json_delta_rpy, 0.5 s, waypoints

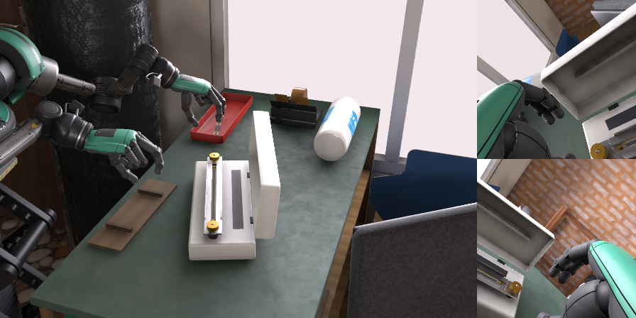R 513 -111 221, 47 3 -88, 88 9 47, 45, tips 15 17 124, 24 77 126, 6 77 126, -10 40 66, -22 40 60. L 582 215 189, 24 6 -97, -94 -25 -24, 45, tips 15 -17 124, 24 -77 126, 6 -77 125, -10 -40 66, -21 -39 60. Base. Camera 854 -1092 847, -12 85 -50, 99 14 -1

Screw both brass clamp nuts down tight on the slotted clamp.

{"right": {"position": {"x": 0.0, "y": -1.1, "z": 0.1}, "rotation": {"roll": 0.1, "pitch": 0.1, "yaw": -0.1}, "thumb": {"thumb_x": 0.2, "thumb_y": 0.4, "thumb_z": 0.7}, "middle": {"middle_x": 0.0, "middle_y": 0.1, "middle_z": 0.0}, "ring": {"ring_x": 0.1, "ring_y": 0.4, "ring_z": -0.3}, "little": {"little_x": 0.2, "little_y": 0.0, "little_z": 0.1}}, "left": {"position": {"x": -1.0, "y": -0.4, "z": 3.4}, "rotation": {"roll": -0.1, "pitch": -0.6, "yaw": 4.2}, "thumb": {"thumb_x": 0.1, "thumb_y": 0.2, "thumb_z": 0.0}, "index": {"index_x": 0.0, "index_y": -0.1, "index_z": 0.0}, "middle": {"middle_x": 0.0, "middle_y": -0.1, "middle_z": 0.0}, "ring": {"ring_x": -0.1, "ring_y": -0.2, "ring_z": -0.6}, "little": {"little_x": -0.5, "little_y": -0.1, "little_z": 0.0}}}
